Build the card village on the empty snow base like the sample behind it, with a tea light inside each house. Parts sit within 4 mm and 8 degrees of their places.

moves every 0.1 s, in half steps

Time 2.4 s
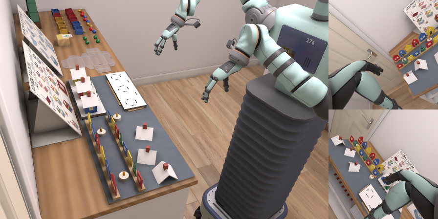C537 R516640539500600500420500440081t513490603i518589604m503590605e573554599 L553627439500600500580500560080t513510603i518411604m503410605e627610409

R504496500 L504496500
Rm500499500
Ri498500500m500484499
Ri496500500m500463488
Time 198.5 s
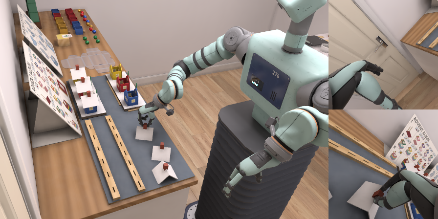C537 R497696478500600500400500506004t513527605i513551606m505536562e536668549 L562641361500600500591500542080t513510603i518411604m503410605e654594346

Rt500504499i501496499
Rt500507497i501492497m500500498
Rt501511496i502489495m500500497
R500490502
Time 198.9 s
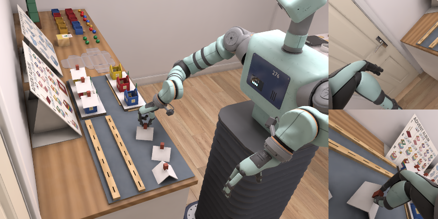C537 R497696478500600500400500506003t513528604i514549605m506536560e536668549 L562641361500600500591500542080t513510603i518411604m503410605e654594346

R500478502t501512496i501489496m500500497
R498462502m500500497
R494444506500498500500
R483432517500492502500m500500497
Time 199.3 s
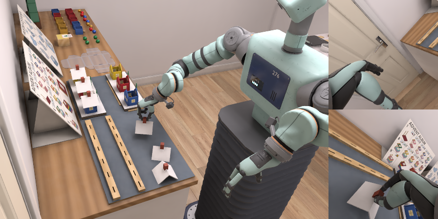C537 R496687479500600500400500505002t513528604i513550605m506536557e534667548 L562641361500600500591500542080t513510603i518411604m503410605e654594346

R467426531500488502500
R454428546500484500500
R447436562500484500500t501511497i502488496m500500498
R447448574500484502500
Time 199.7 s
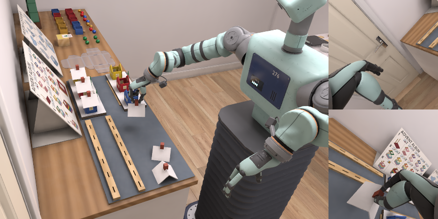C537 R485673490499600499400499493002t513528604i513550605m506536555e531657556 L562641361500600500591500542080t513510603i518411604m503410605e654594346

R447458580500482502500
R446466584500482502500i502489496m500501499
R448472586500484502500
R452478588500482502500e528484545
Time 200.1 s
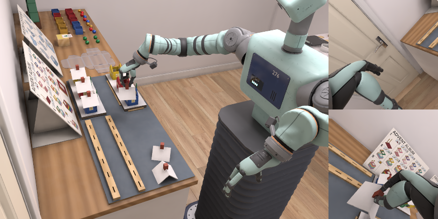C537 R474666508499600499402498480003t513528604i513549605m506537553e535649570 L562641361500600500591500542080t513510603i518411604m503410605e654594346

R454482590502482502500e528492537
R458486592502484502500e527492531
R460488594500484502500e523492527
R462492596500482502500e519494521
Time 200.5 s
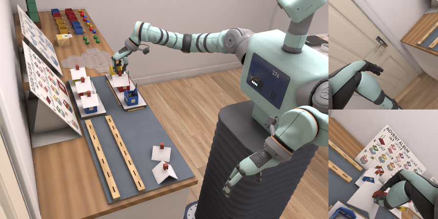C537 R464664529498600498406498467003t513528604i513549605m506537553e541647577 L562641361500600500591500542080t513510603i518411604m503410605e654594346

R464496597502482502500e513496515
R468498597502486502500e508494510
R470500597502492500500e504494506
R472502597502496500500
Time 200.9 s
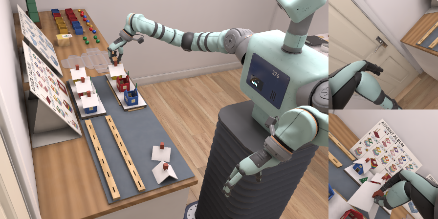C537 R457664548498600498409497459003t513528604i513549605m506537553e544646580 L562641361500600500591500542080t513510603i518411604m503410605e654594346

R476506597
R482512599
R486518599
R490524592
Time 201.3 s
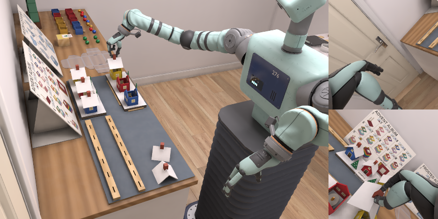C537 R452668572498600497409497458003t513528604i513549605m506537553e543644581 L562641361500600500591500542080t513510603i518411604m503410605e654594346

R497530580
R501534560t502512496m500501499
R504538538
R505536520
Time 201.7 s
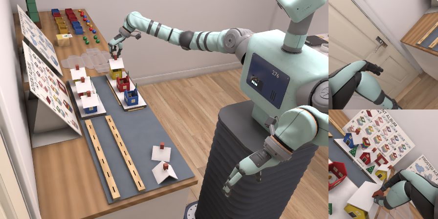C537 R452675584498600498409497458003t513528604i513550605m506538553e543645580 L562641361500600500591500542080t513510603i518411604m503410605e654594346

R504528508
R504516500
hold
hold
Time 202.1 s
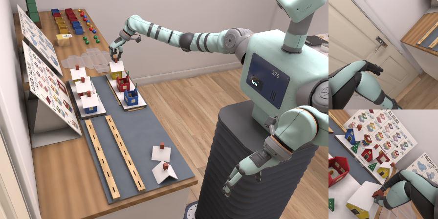C537 R452680585498600499409497458003t513528604i513550605m506538552e543646579 L562641361500600500591500542080t513510603i518411604m503410605e654594346

hold
R502496500
hold
R502500498502500500500
R502504498504500500500
R502506498
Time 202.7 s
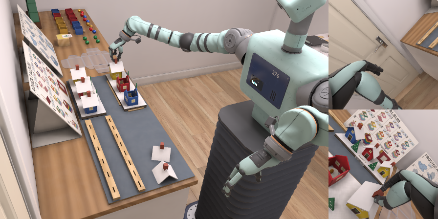C537 R452681585498600500409498458003t513528604i513550605m506538552e543647579 L562641361500600500591500542080t513510603i518411604m503410605e654594346

R502508500
R502506500
R502502498
R502500498
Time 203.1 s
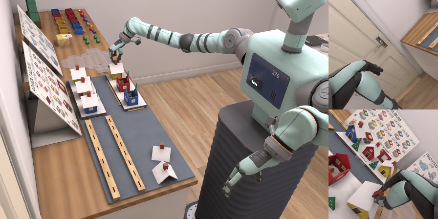C537 R452682584498600500409498458003t513528604i513550605m506538552e543647579 L562641361500600500591500542080t513510603i518411604m503410605e654594346

hold
hold
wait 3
R504496498
hold
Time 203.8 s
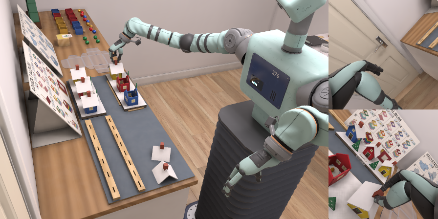C537 R452683584498600500409498458003t513528604i513550605m506538552e543648579 L562641361500600500591500542080t513510603i518411604m503410605e654594346

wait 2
Rt501506498i501494498
R502498500500498500500t501500500i500499500
Rt500499500i500501500
R502496498t500498500i500502500
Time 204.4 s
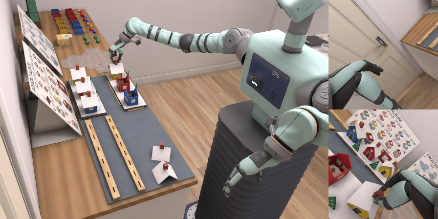C537 R452683584498600500409498458006t513527605i513551606m506538552e543648579 L562641361500600500591500542080t513510603i518411604m503410605e654594346

Rt500498500i500502500
R502494500t500497500i500503500
R502482500t500494500i500506500m500498503
R504470498m500499503
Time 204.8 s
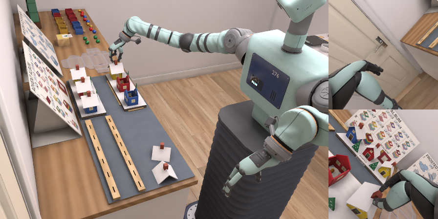C537 R452681584498600500410498457012t513522605i513556606m506537554e543647579 L562641361500600500591500542080t513510603i518411604m503410605e654594346

R506464492m500499506
R509462484m500499506
R516466463m499500506
R525474439i499501500e522514509
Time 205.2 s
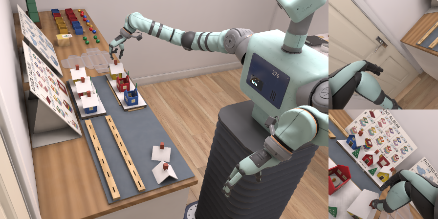C537 R454674578498600501409498458015t513520604i513558606m505536561e545646581 L562641361500600500591500542080t513510603i518411604m503410605e654594346

R531480419m500500502e524520509
R536482407m500500501e524516509
R538486402
R538488400
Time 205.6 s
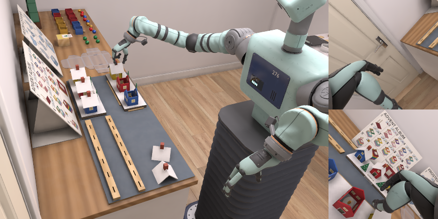C537 R462671558498600501409498458015t513520604i513559606m505536562e550649583 L562641361500600500591500542080t513510603i518411604m503410605e654594346

R538494400
R538494400e498510494
R538496400498494500500e491510488
R538496400498486498500e483508483
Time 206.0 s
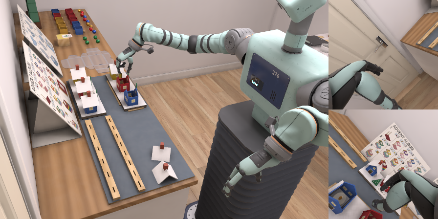C537 R469670536498600501411498455015t513520604i513559606m505536562e550651583 L562641361500600500591500542080t513510603i518411604m503410605e654594346

R538496400498478498500e479508479
R536498399498472500500e475510475
R536498399498468500500e471510471
R538500400498466498500e469512467
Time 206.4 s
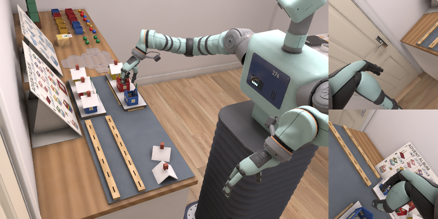C537 R477670514498600500422499437015t513520604i513559606m505536562e545652578 L562641361500600500591500542080t513510603i518411604m503410605e654594346

R538502400498466498500e468514461
R538502400498466498500e466516455
R538504400498464500500e464516448
R538504400500464500500e466518443
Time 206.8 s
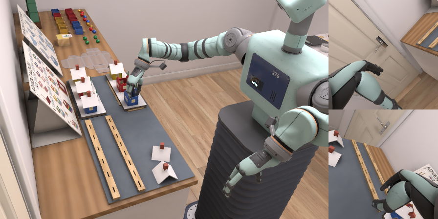C537 R485672492499600500441499419015t513520604i513559606m505536562e538655568 L562641361500600500591500542080t513510603i518411604m503410605e654594346

R536506399500466500500e467518437
R536508401498468500500e469518433
R538512404498468498500e473520429
R538514404498466498500e477518425
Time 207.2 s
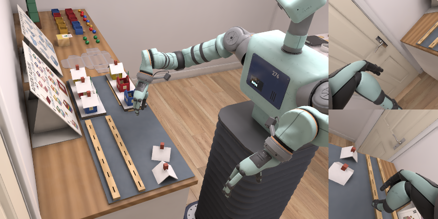C537 R492674472500600500460500409015t513520604i513559606m505536562e531659554 L562641361500600500591500542080t513510603i518411604m503410605e654594346

R536518403500466500500e483516423
R536522407500468500500e487518421
R532528417498472500500
R527536429498476500500
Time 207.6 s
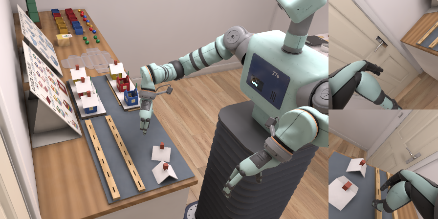C537 R500681450500600500485500401015t513520604i513559606m505536562e528663537 L562641360500600500591500542080t513510603i518411604m503410605e654594346

R520538453498484500500
R513540473
R507532488500498500500
R502522500
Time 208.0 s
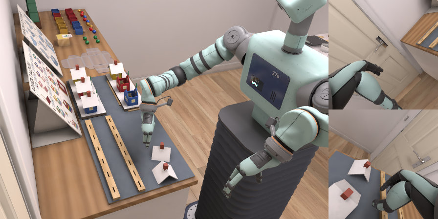C537 R502689444501600500491500400015t513520604i513559606m505536562e530667531 L562641361500600500591500542080t513510603i518411604m503410605e654594346

R502512504
R502502502
hold
hold
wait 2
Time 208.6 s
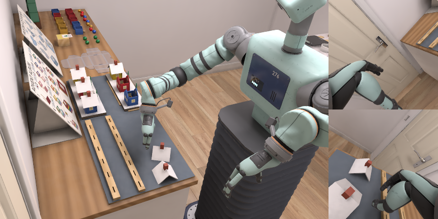C537 R502690444500600500490500400015t513520604i513559606m505536562e530667531 L562641360500600500591500542080t513510603i518411604m503410605e654594346

R500496504
R500496506
hold
hold
hold
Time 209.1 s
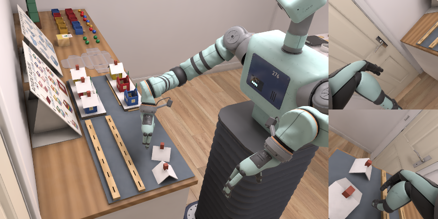C537 R502690444500600500490500400015t513520604i513559606m505536562e530667531 L562641361500600500591500542080t513510603i518411604m503410605e654594346

R502484502
R502472502
R510470504
R522476511e502500508
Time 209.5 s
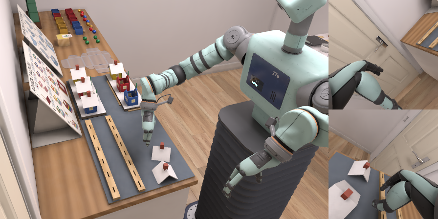C537 R502686444500600500490500400015t513520604i513559606m505536562e529665531 L562641360500600500591500542080t513510603i518411604m503410605e654594346

R541486518
R555498524500498500500
R553510522
R543520518500498500500
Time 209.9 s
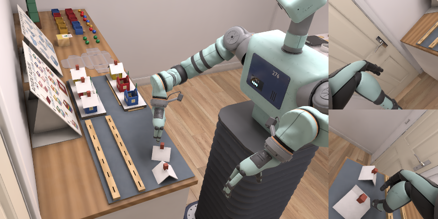C537 R512686448500600500491500400015t513520604i513559606m505536562e532668537 L562641361500600500591500542080t513510603i518411604m503410605e654594346

R524522511
R508520504
R502512502
hold
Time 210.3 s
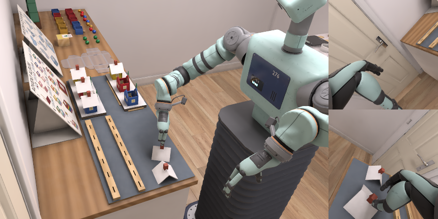C537 R515690449500600500492500400015t513520604i513559606m505536562e535671539 L562641361500600500591500542080t513510603i518411604m503410605e654594346

hold
hold
R500504504
R500514504
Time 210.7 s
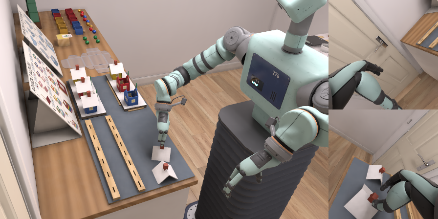C537 R515692450500600500492500400015t513520604i513559606m505536562e535671539 L562641361500600500591500542080t513510603i518411604m503410605e654594346

R500520502e516516499
R500520502
R502514502
R502508502
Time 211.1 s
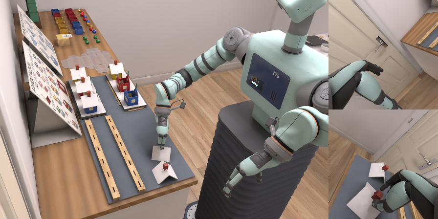C537 R515696450500600500492500400015t513520604i513559606m505536562e538673539 L562641361500600500591500542080t513510603i518411604m503410605e654594346

R502504502
hold
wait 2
Rt499505500i500494500
hold
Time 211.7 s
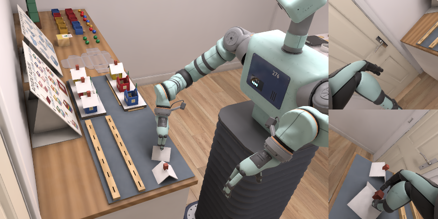C537 R515696450500600500492500400014t513521604i512558606m505536562e539674539 L562641361500600500591500542080t513510603i518411604m503410605e654594346

Rt500505500i501493500
Rt500504500i501493500
Rt500504500i501493500
Rt500504500i500493500
